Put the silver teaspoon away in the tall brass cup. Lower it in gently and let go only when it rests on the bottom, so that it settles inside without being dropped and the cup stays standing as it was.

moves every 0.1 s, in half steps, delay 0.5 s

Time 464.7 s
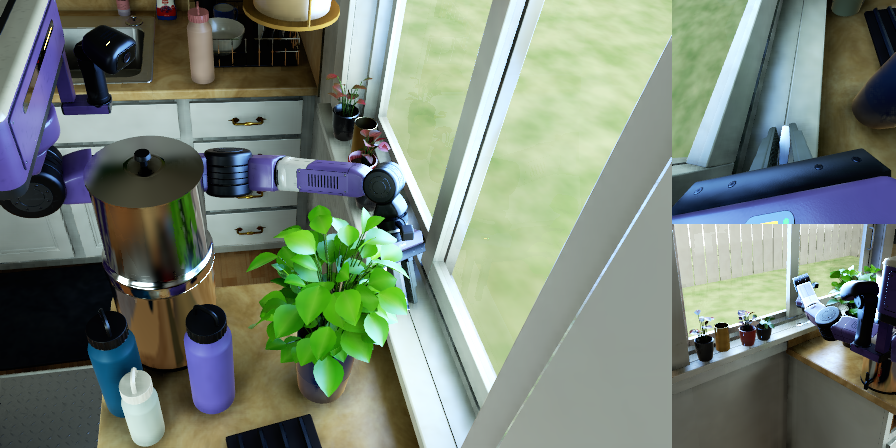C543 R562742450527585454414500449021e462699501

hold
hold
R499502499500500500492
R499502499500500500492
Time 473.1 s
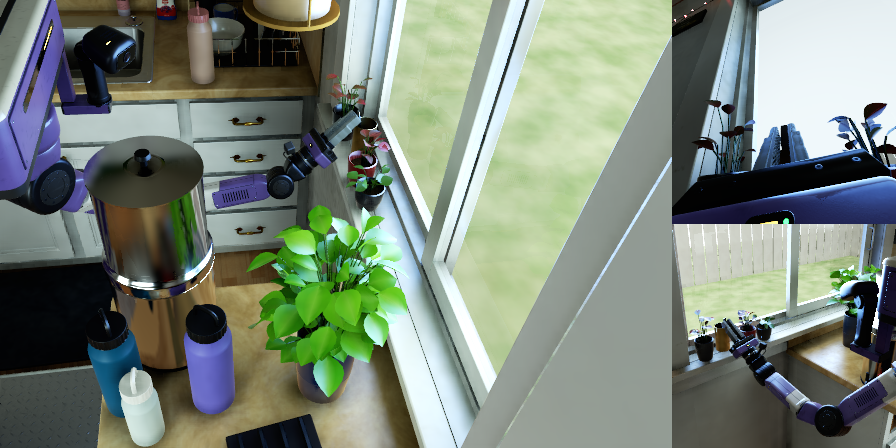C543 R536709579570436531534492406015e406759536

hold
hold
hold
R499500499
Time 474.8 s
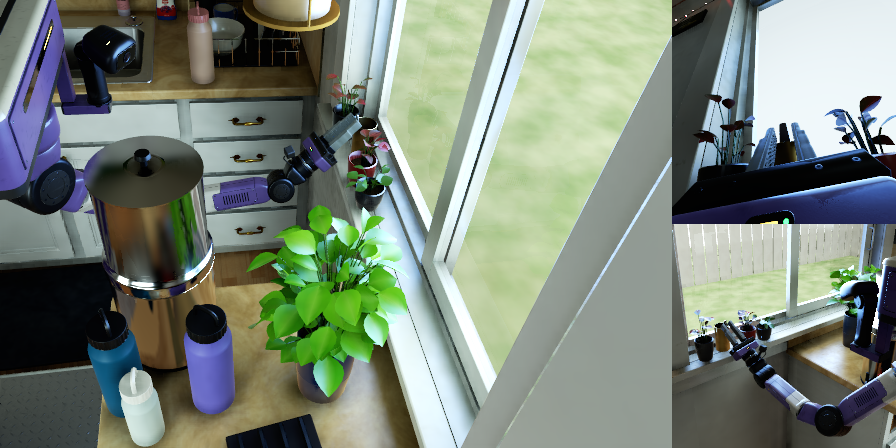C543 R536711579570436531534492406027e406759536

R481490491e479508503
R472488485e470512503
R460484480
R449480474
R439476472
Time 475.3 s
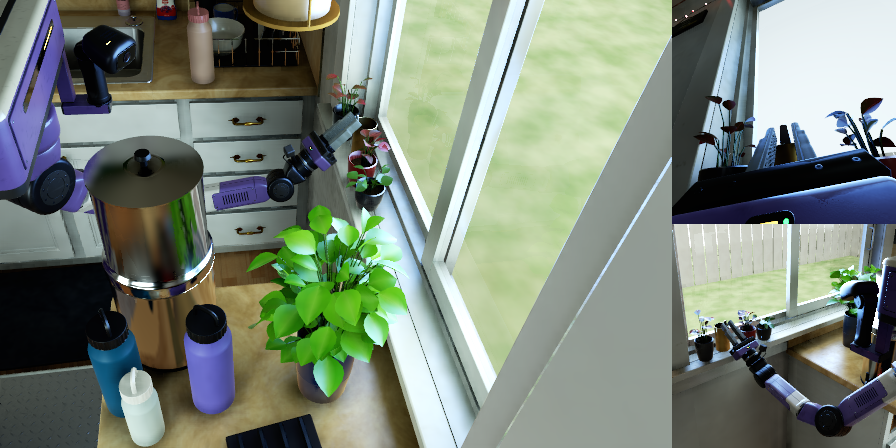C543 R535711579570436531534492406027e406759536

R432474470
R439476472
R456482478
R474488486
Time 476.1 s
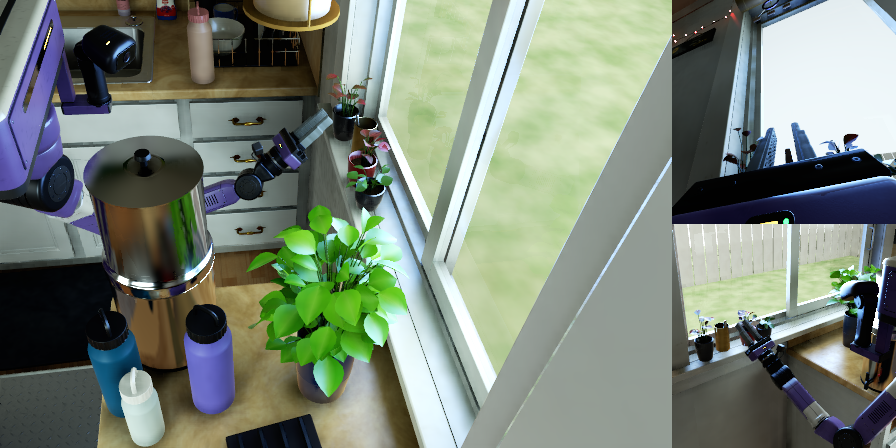C543 R515704570570436531534491406027e389771529

hold
hold
hold
hold
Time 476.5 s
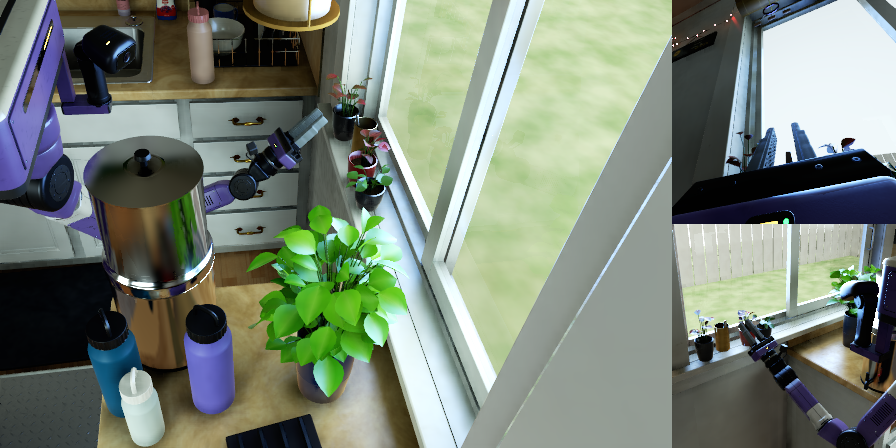C543 R513703569570436531534492406027e387773527

hold
hold
hold
hold
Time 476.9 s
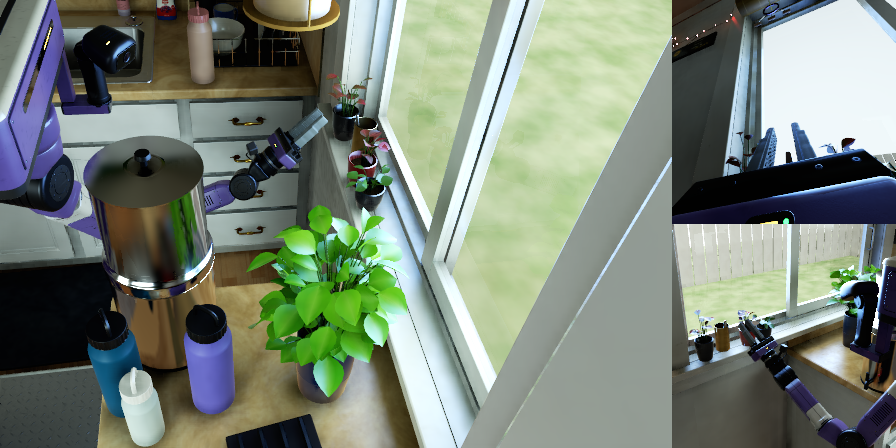C543 R513703569570436531534492406027e387772527

hold
hold
hold
hold
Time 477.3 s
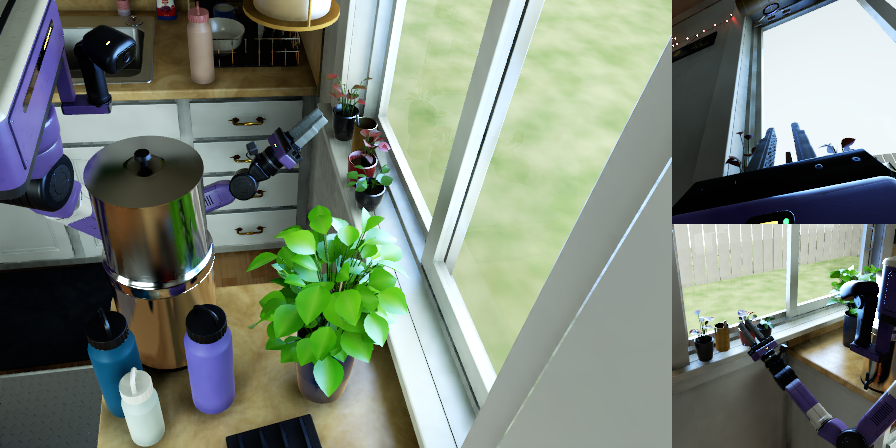C543 R513703569570436531534492406027e387772527

done
